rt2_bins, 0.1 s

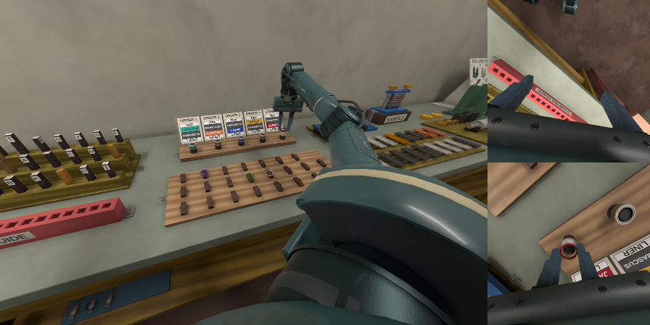R 408 -673 53, 0 0 -100, 78 63 0, 27. L 427 196 207, 0 0 -100, 0 100 0, 110. Base. Head -48 35. Camera 89 -65 333, 55 -60 -57, -74 -67 0

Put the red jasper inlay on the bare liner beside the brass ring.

0 129 127 126 128 128 128 197 128 128 128 128 128 128 0 128 128 128 128 128
